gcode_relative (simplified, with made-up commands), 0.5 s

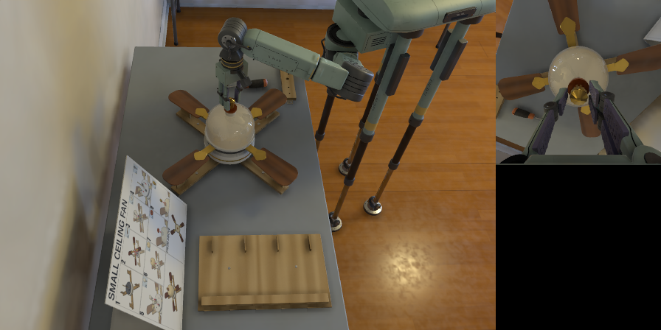R 675 89 1030, 0 0 -100, 97 23 0, 35. Base. Camera 1063 1046 2042, -27 -55 -79, -92 38 5

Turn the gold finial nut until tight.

G91 G1 X0.9 Y0.6 Z0.2 A0.1 B-0.1 C-23.0 S23.4
